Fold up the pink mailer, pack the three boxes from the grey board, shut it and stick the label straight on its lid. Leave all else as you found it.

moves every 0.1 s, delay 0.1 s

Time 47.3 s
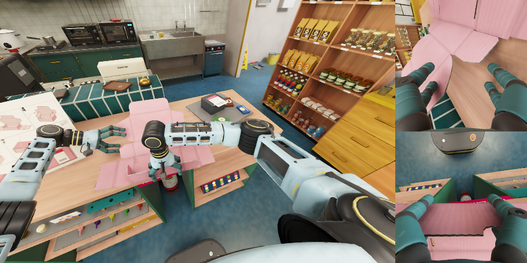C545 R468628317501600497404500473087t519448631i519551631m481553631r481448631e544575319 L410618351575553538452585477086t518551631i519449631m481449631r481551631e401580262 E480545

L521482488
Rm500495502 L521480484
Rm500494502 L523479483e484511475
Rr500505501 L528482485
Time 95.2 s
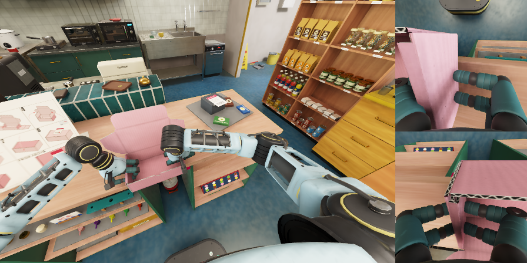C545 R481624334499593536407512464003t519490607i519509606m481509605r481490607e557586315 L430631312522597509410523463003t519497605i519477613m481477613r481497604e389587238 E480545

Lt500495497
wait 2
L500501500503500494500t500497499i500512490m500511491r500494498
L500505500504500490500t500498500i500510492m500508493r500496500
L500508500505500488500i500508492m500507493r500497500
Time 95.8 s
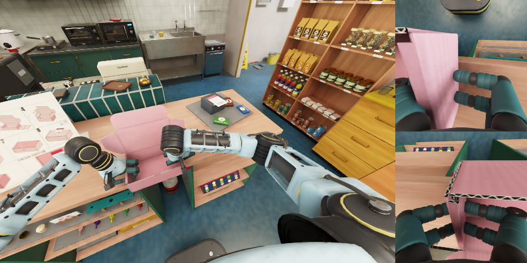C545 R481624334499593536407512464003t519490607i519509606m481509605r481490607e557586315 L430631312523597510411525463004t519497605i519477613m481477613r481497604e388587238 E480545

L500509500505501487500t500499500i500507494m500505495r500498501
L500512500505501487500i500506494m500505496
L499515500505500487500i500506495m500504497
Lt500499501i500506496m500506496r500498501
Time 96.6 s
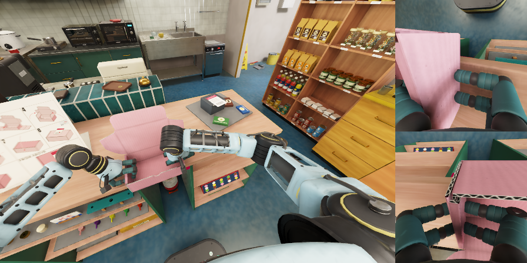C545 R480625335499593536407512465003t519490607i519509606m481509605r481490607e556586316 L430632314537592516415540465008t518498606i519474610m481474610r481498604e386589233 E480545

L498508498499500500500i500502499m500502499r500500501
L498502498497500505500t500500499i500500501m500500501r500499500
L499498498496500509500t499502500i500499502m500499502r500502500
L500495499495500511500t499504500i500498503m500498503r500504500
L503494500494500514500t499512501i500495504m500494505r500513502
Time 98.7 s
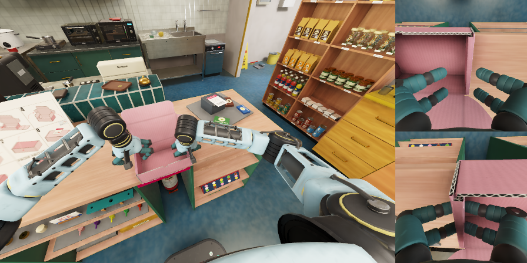C545 R488624343492594533407505463003t519490607i519509607m481510607r481490607e567584314 L442611324497598519407505463039t518528612i519472612m481472613r481528612e396578257 E480545

R514499521 L523494523509500503500
R513499521 L523495523509500503500
R513499520 L521495522509500502500
R509500514t500509494i500486488m500487489r500514490 L515496516507500501500
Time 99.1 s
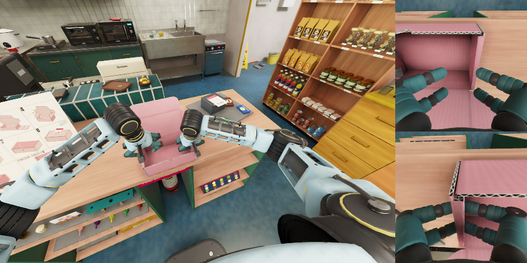C545 R492624351492594533407505463003t519490607i519509607m481510607r481490607e570583314 L450609333494595529407505463039t518528612i519472612m481472613r481528612e404577264 E480545

hold
hold
R501499500
hold
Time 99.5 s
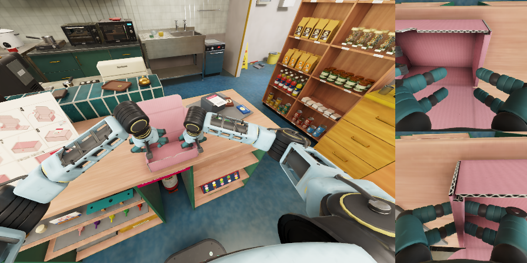C545 R494624354492594533407505463003t519490607i519509607m481510607r481490607e571582314 L453608336493594534407506464040t518528612i519472612m481472613r481528612e405577265 E480545

hold
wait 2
R499499499 L500500497
hold
hold
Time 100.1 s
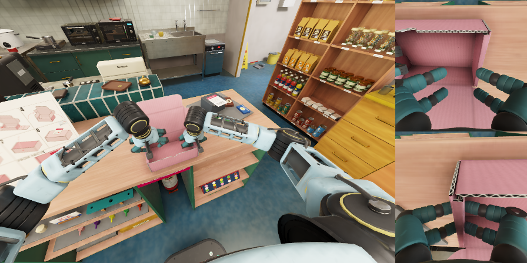C545 R494624354492594533407505463003t519490607i519509607m481510607r481490607e571582314 L453608336493594534407507464040t518528612i519472612m481472613r481528612e405577265 E480545

R499500498
L500500499
hold
R500499499
Rt500507495i500488490m500489491r500511491
Rt500503504i500493500m500493501r500506502
Rt500486519i500510519m500510519r500489519
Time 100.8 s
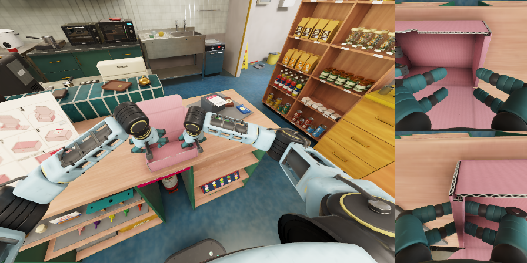C545 R494624354492594533407505463003t519490607i519510607m481510607r481490608e571582314 L453608336493594534407507464040t518528612i519472612m481472613r481528612e405577265 E480545

Rt500463525i500539526m500539526r500461525
Rt500451517i500554519m500554519r500447518
Rt500459505i500545507
Rt500478498
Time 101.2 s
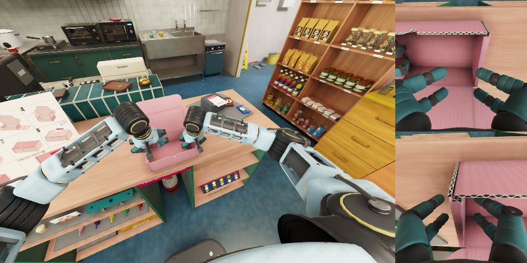C545 R494624355492594533407505463067t519456633i519540633m481540633r481459633e571582314 L453608336493594534407507464040t518528612i519472612m481472613r481528612e405577265 E480545

Ri500511497m500511497r500489497
hold
R500497499500500501500t500505500i500496499m500496499r500504499
R502482498498498503500t500512500i500489500m500488500r500512500e505491503 L505500501
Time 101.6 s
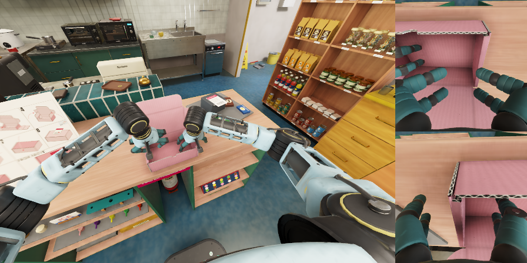C545 R494624354492594533407505463112t518434631i519565631m481565631r481435631e571582314 L453608336493594534407507464040t518528612i519472612m481472613r481528612e405577265 E480545

R504464497495497506500t500511500i500488500m500488500r500512500 L511500503
R505452496493497508500t500511500i500489500m500489500r500511500 L516500504
R505450496491498509500t500511500i500489500m500489500r500511500 L518500505
R505458498488503510500t500511500i500489500m500489500r500511500 L518500506500499500500
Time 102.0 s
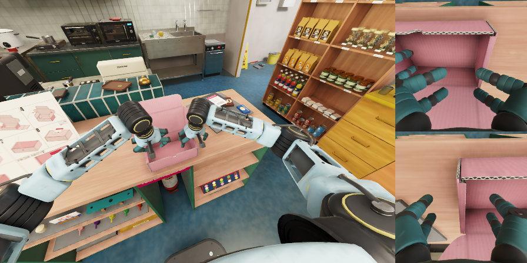C545 R494615354487595529408499461090t518447631i519553631m481553631r481447631e573579315 L456608337493594534407507464040t518528612i519472612m481472613r481528612e407577267 E480545

R505468500485508510500t500510500i500489500m500489500r500511500 L517502506
R506476502483511510500t500511500i500489500m500489500r500511500 L514510508500499501500
R506479503482512509500t500511500i500489500m500489500r500511500 L510520511500499502500
R506480503482513509500t500511500i500489500m500489500r500511500 L506532514499499503500
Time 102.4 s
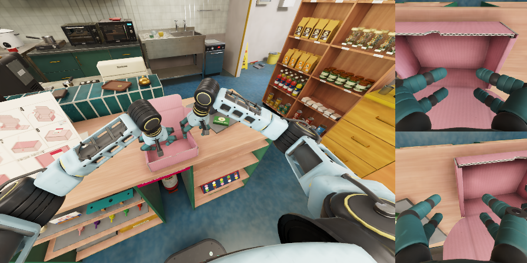C545 R496604354477596516407483468063t519461632i519541631m481540631r481460631e575576316 L461609340493594533407506463040t518528612i519472612m481472613r481528612e412577270 E480545

R505481503482513510500t500511500i500488500m500488500r500512500 L503541515499498504500
R505481502482514510500t500506500i500493500m500495500r500505500 L501541514499498504500
R505481502482514510500t500504500i500494500m500494500r500506500 L500538510499499504500
R506481502482513509500t500504499i500495499m500495499r500505499 L499530506
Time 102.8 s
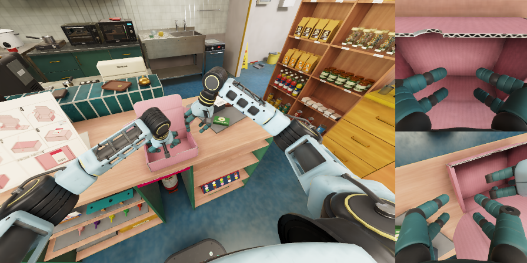C545 R497598354468595501406469487038t519474632i519528632m481528632r481472632e574575316 L463620344488594532408502461040t518528612i519472612m481472613r481528612e417579271 E480545

R506481502482513509500t500508498i500489497m500488497r500512497 L499523502
R506481502482513509500t500501500i500498500m500498500r500502500 L499518500
R505481502482514510500t500498500 L500516499
R506481502482514510500 L499511499
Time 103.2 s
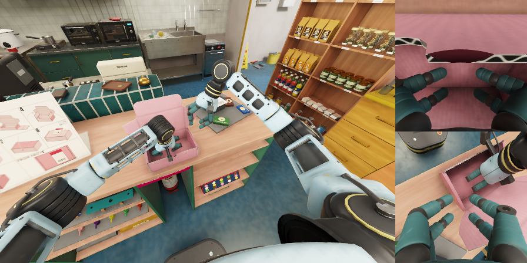C545 R499591355458590487409459508025t519480630i519521630m481520630r481479630e574574316 L463629346486594531408500461040t518528612i519472612m481472613r481528612e420582271 E480545

R505482502482514510500i500502500
R504483504482513509500m500501500r500499500 Li500499501
R502485506481513508500
R498487508481512507500 Li500498502
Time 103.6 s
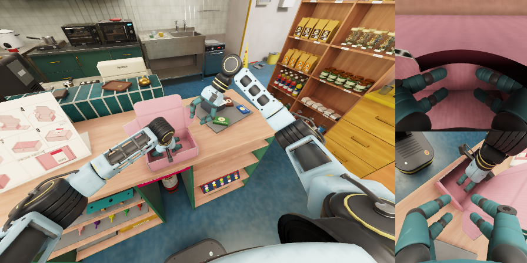C545 R501586356446581478417453530031t519476631i519524631m481524631r481476631e575574316 L462631347487594531408500461039t518528612i519473611m481472613r481528612e420582272 E480545

R494489510480512506500
R492491512480512506500 Lt501501501
R491492513479512505500
R491492513479512505500 Lt500502502
